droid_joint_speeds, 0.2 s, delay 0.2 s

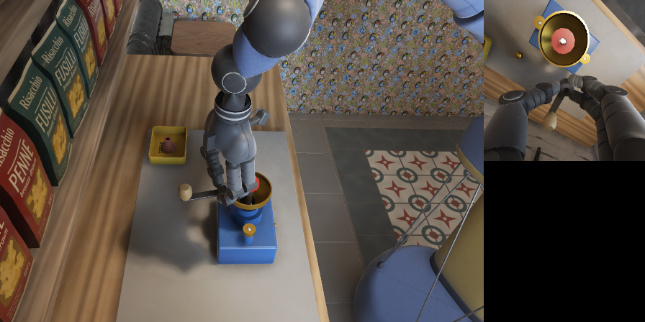R joints 124 22 -123 89 -71 29 48, 861 -131 240, 4 0 -100, -25 97 -1, 12, tips 0 -18 175, 15 16 177, -15 18 178. Torso joints 592. Camera 1049 345 843, -29 -63 -72, -93 36 7

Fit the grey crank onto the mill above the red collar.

[0.10, 0.15, 0.05, 0.31, -0.05, -0.07, 0.08, 1.00, 0.000, 0.000, 0.000, 0.000, 0.000, 0.000, 0.000, 0.000, 0.000, 0.000]
